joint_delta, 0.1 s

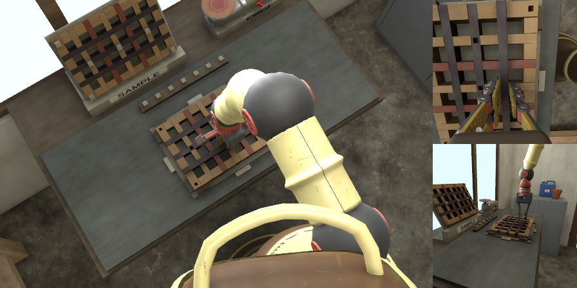R joints -20 23 47 94 0 16 85, 476 158 68, 0 0 -100, -91 -41 0, 15. Torso joints 410. Camera 73 235 1479, 28 -3 -96, -15 -99 -1

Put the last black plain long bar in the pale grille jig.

R500500500500499501502510
